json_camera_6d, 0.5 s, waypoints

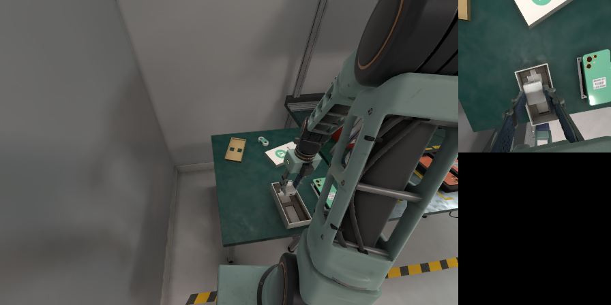R 242 131 688, -1 70 72, 98 -13 14, 43. Base. Camera 690, 0 -70 -72
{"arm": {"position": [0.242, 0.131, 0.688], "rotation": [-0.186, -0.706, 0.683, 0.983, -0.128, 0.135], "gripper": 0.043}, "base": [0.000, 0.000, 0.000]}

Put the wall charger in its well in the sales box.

{"arm": {"position": [0.247, 0.136, 0.696], "rotation": [-0.178, -0.710, 0.681, 0.984, -0.125, 0.127], "gripper": 0.039}, "base": [0.000, 0.000, 0.000]}
